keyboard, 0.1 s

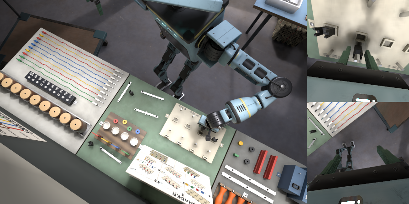R -313 726 765, 0 100 0, -66 0 75, 110. L 302 1059 182, 0 100 0, -87 0 49, 43. Base. Camera 1107, 0 95 31, 100 0 0

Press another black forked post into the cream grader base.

L> f1
